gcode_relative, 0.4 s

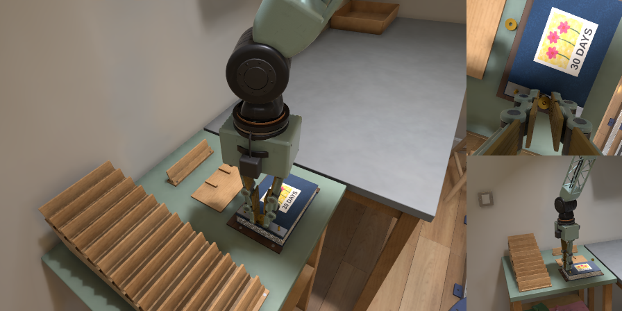R 806 182 65, 0 0 -100, -100 -3 0, 16. Base. Camera 664 544 574, 36 -66 -66, -90 -42 -7

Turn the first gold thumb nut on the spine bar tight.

G91 G1 X-0.3 Y0.0 Z0.8 A0.5 B-0.1 C-35.2 S0.0
